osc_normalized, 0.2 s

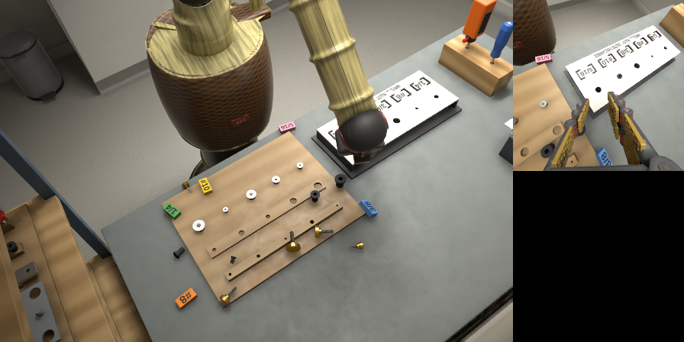R 549 166 92, -40 33 -86, 43 89 14, 39. Base. Camera 1026 -256 891, -55 19 -81, 45 89 -9

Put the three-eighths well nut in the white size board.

[0.038, -0.090, -0.007, -0.113, -0.182, 0.053, 0.41, 0.000, 0.000, 0.000]
